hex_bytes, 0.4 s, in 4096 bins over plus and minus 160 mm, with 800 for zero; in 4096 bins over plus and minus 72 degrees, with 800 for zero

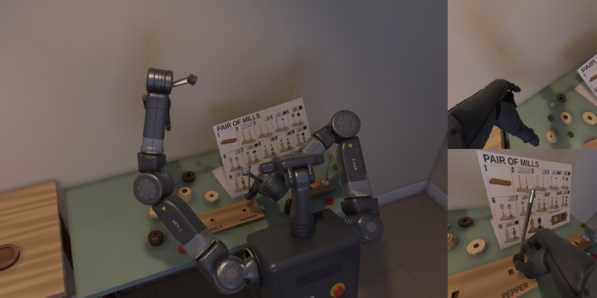R 76 1070 1052, -45 88 15, 31 0 95, 4, tips 15 33 124, 16 59 126, 7 45 63, -10 43 56, -22 41 51. L -216 755 1102, 0 100 0, 36 0 -93, 72, tips 15 12 123, 16 -105 124, 6 -44 74, -10 -40 66, -21 -39 60. Base. Camera 1164, -1 63 78, 100 2 0

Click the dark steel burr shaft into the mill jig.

7D9773992869806744FFF7FC7E78077FB817803800800800800800800800800800800800800800800800409800800800800800800800800800800800800800800800800800800
